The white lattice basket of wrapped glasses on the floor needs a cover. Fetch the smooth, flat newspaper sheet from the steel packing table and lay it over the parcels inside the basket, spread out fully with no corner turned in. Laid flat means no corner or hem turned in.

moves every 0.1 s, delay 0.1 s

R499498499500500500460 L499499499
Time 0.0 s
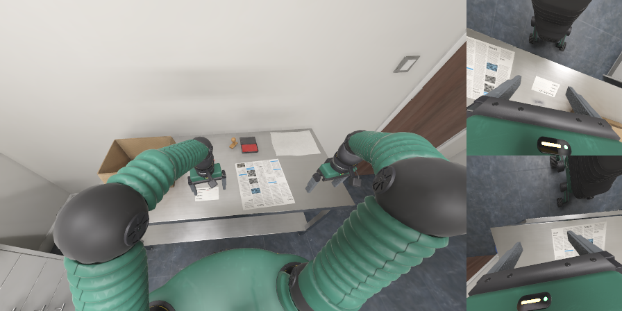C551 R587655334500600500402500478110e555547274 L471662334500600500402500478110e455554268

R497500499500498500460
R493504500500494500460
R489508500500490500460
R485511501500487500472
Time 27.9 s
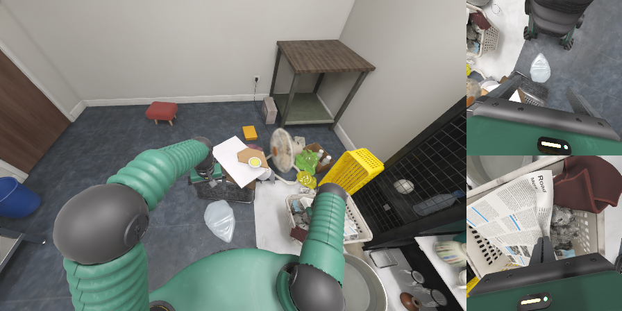C551 R624775341521598502403521491002e582640314 L471662334500600500402500478110e456554268

R493514501
R496507500501500500500
hold
R500498499
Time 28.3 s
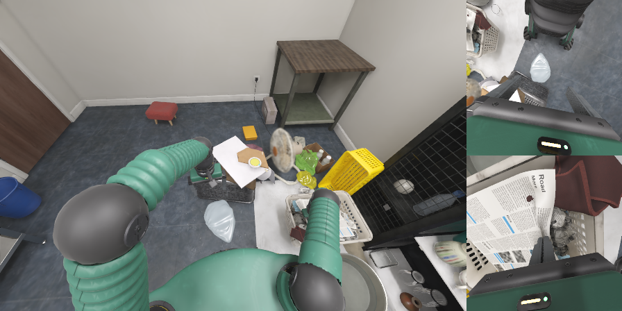C551 R622780342520598502403520490002e581644313 L471662334500600500402500478110e456554268

hold
hold
hold
hold
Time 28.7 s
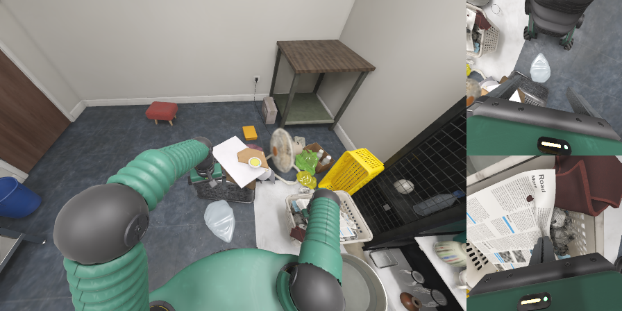C551 R622780342520598502403520490002e581644314 L471662334500600500402500478110e456554268

R501498500
hold
hold
hold
hold
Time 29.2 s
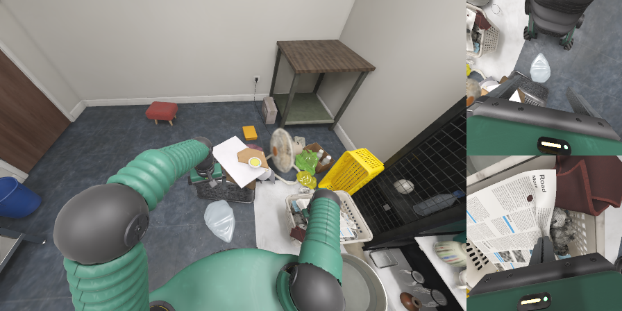C551 R622780342520598502403520490002e581644313 L471662334500600500402500478110e456554268

hold
hold
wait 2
R500499499500500500540
R500499499500500500540
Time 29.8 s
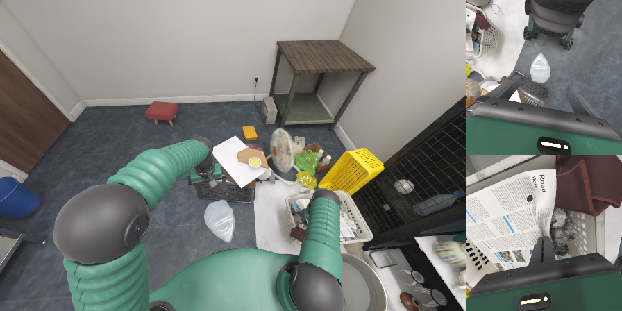C551 R622780342520598502403520490002e581644313 L471662334500600500402500478110e456554268

R500498500500500500540
R499498500500500500532
hold
hold
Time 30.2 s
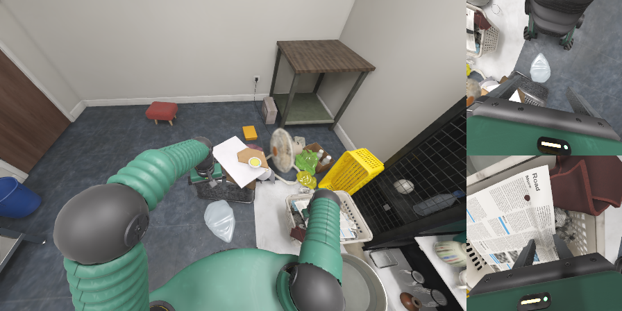C551 R622780342520598502402520490054e581645313 L471662334500600500402500478110e456554268

R500495500
R498486499
R495477499
R493468499
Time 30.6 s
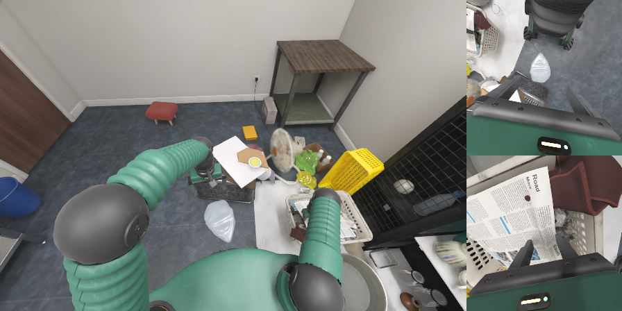C551 R621777341520598502403520490055e581638315 L471662334500600500402500478110e456554268

R490462499
R485458498
R480457497
R475458497
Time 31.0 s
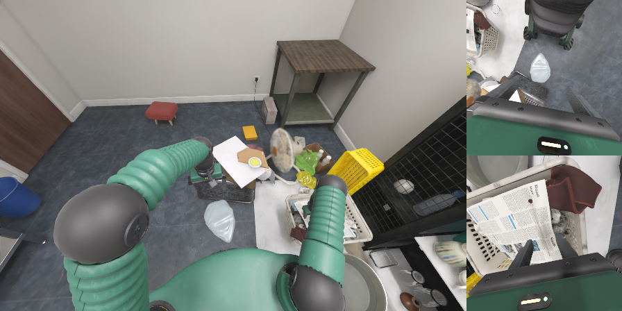C551 R616761341520598503403520490055e578619320 L471662334500600500402500478110e456554268

R472460497
R470461496
R470463496
R473466497
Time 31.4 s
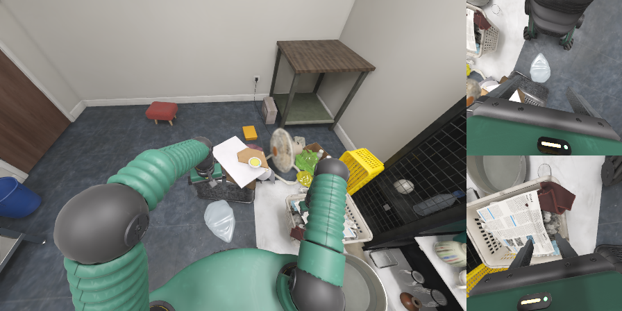C551 R604744340520598503403520490055e568602321 L471662334500600500402500478110e456554268

R478471497
R483478498
R488485498
R493492499
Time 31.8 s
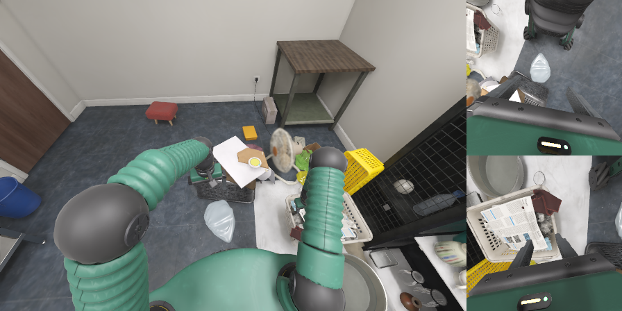C551 R596733339520598502403520490055e562592321 L471662334500600500402500478110e456554268

R498497499
hold
hold
hold
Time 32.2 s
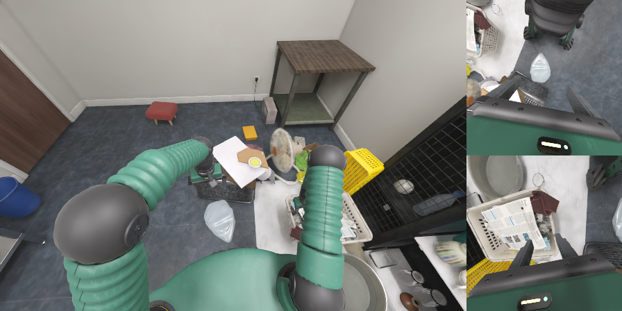C551 R595732339520598502403520490055e561592320 L471662334500600500402500478110e456554268

hold
hold
hold
hold
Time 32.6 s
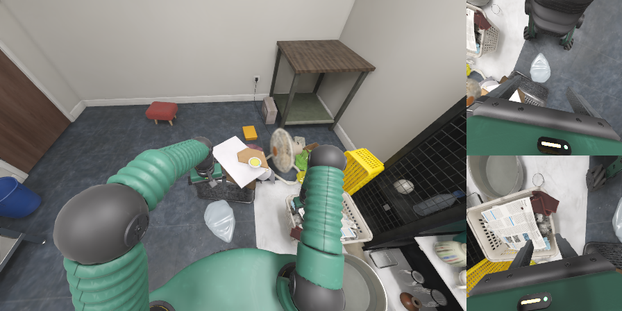C551 R595732339520598502402520490055e561592320 L471662334500600500402500478110e456554268

hold
hold
hold
hold
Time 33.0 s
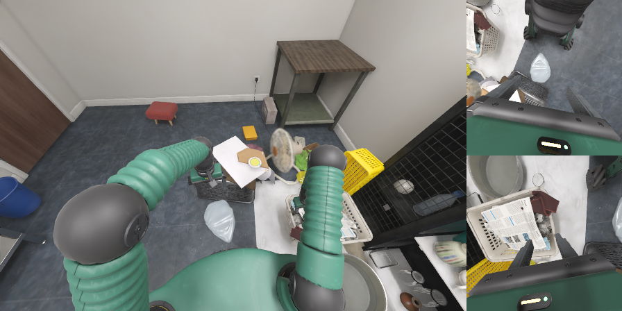C551 R595732339520598502402520490055e561592320 L471662334500600500402500478110e456554268

done
